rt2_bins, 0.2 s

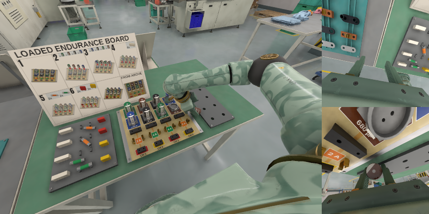R 422 -337 25, -22 -55 -80, 93 -38 1, 34. L 415 436 164, 0 0 -100, 1 -100 0, 58. Base. Head -23 50. Camera 143 -30 495, 60 -25 -76, -39 -92 0

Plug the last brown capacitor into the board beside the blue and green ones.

0 128 128 136 148 120 123 255 128 128 128 128 128 128 121 128 128 128 128 128
